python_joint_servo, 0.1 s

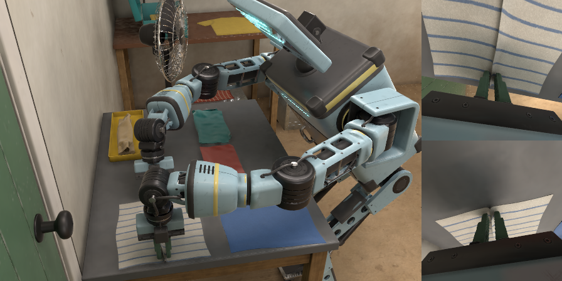R joints 130 -4 -104 44 -65 67 -37, 664 67 776, 5 34 -94, -98 17 1, 12. L joints 124 25 -86 48 86 -91 -77, 698 273 773, 0 1 -100, -99 17 0, 12. Torso joints 254. Base. Camera 814 996 1554, -28 -80 -53, -94 34 -2
right.servo_j([2.266, -0.061, -1.819, 0.764, -1.129, 1.162, -0.650])
right.gripper.move(0.012)
left.servo_j([2.160, 0.430, -1.497, 0.831, 1.496, -1.591, -1.342])
left.gripper.move(0.012)
torso.move(0.254)
base.move(0.000, 0.000, 0.000)

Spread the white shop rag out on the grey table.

right.servo_j([2.257, -0.069, -1.819, 0.749, -1.126, 1.166, -0.656])
right.gripper.move(0.008)
left.servo_j([2.155, 0.431, -1.498, 0.830, 1.495, -1.585, -1.344])
left.gripper.move(0.008)
